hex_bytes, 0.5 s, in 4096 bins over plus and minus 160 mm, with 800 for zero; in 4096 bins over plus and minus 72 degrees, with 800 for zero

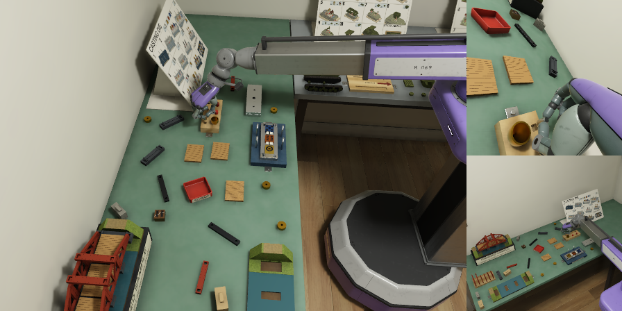R -84 929 998, 0 100 0, -81 0 -59, 0, tips 18 37 104, 19 58 104, 6 34 79, -8 30 72, -17 31 64. Base. Camera 975, 1 75 66, 100 -2 0

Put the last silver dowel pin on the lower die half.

C2567161C8007FD887FFF800800800800800800800800800800800800800800800800800800
